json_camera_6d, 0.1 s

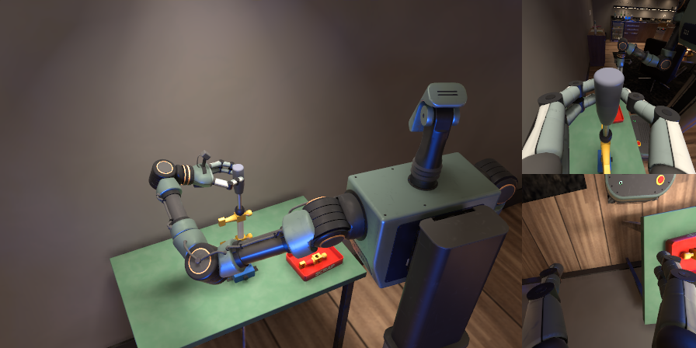R 464 188 1805, 0 78 62, -95 20 -25, 126, tips 0 -75 146, 12 74 147, -12 74 147. L -74 4 1526, 90 1 43, 34 59 -73, 28, tips 0 22 144, 12 -23 146, -12 -24 146. Base. Camera 1422, 0 -78 -62
{"right": {"position": [0.464, 0.188, 1.805], "rotation": [0.317, 0.589, -0.744, -0.948, 0.197, -0.249], "gripper": 0.126, "thumb": [0.000, -0.075, 0.146], "index": [0.012, 0.074, 0.147], "middle": [-0.012, 0.074, 0.147]}, "left": {"position": [-0.074, 0.004, 1.526], "rotation": [0.255, -0.810, -0.528, 0.345, 0.586, -0.733], "gripper": 0.028, "thumb": [0.000, 0.022, 0.144], "index": [0.012, -0.023, 0.146], "middle": [-0.012, -0.024, 0.146]}, "base": [0.000, 0.000, 0.000]}

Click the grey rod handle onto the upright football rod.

{"right": {"position": [0.464, 0.188, 1.805], "rotation": [0.317, 0.589, -0.744, -0.948, 0.196, -0.249], "gripper": 0.126, "thumb": [0.000, -0.075, 0.146], "index": [0.012, 0.074, 0.147], "middle": [-0.012, 0.074, 0.147]}, "left": {"position": [-0.074, 0.006, 1.528], "rotation": [0.255, -0.810, -0.527, 0.345, 0.586, -0.733], "gripper": 0.013, "thumb": [0.000, -0.014, 0.124], "index": [0.012, 0.007, 0.132], "middle": [-0.012, 0.008, 0.132]}, "base": [0.000, 0.000, 0.000]}
